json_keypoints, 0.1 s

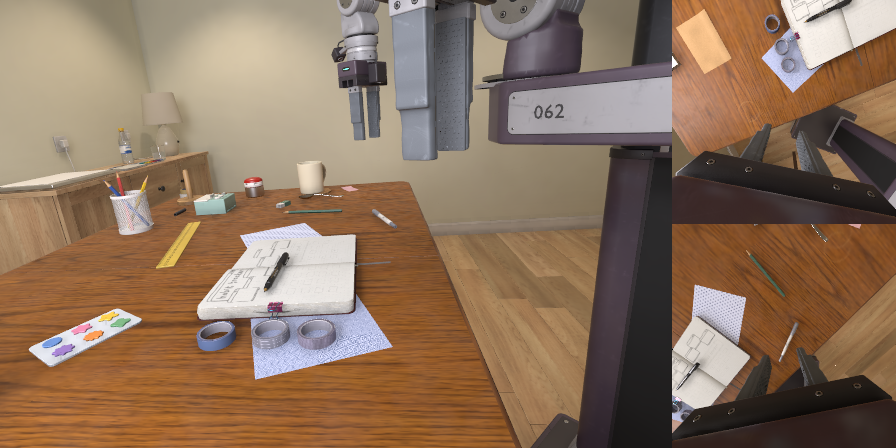R 67 -527 198, 0 1 -100, -98 -19 0, 44. L 399 -96 222, 0 1 -100, -99 -16 0, 44. Camera 647 89 250, -58 -76 -29, -78 63 -9
{"right": {"points": [67.5, -527.7, 318.4, 99.0, -520.8, 198.4, 35.7, -532.9, 198.4]}, "left": {"points": [399.2, -96.3, 342.3, 367.4, -100.7, 222.3, 430.4, -90.4, 222.2]}}

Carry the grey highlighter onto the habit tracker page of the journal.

{"right": {"points": [68.5, -512.8, 278.5, 100.5, -512.1, 158.4, 36.1, -513.6, 158.5]}, "left": {"points": [397.9, -126.5, 323.7, 365.6, -126.2, 203.8, 429.5, -127.0, 203.7]}}
